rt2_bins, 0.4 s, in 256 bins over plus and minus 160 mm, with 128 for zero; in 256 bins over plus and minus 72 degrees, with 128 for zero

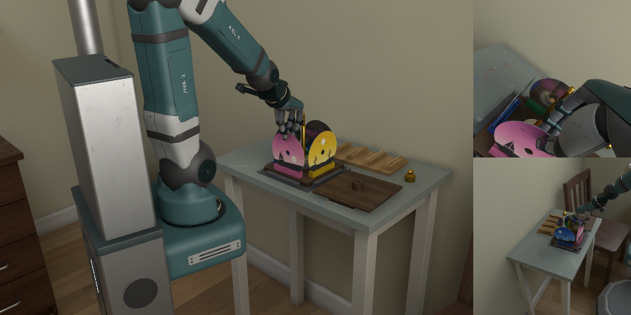R 411 173 134, 4 15 -99, 97 23 7, 0, tips 16 37 124, 23 52 125, 6 52 126. Base. Camera -214 -798 565, 40 83 -39, 89 -46 -6

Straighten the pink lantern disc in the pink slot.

0 128 128 128 128 128 128 212 128 122 128 128 135 129 128 136 128 128 128 128
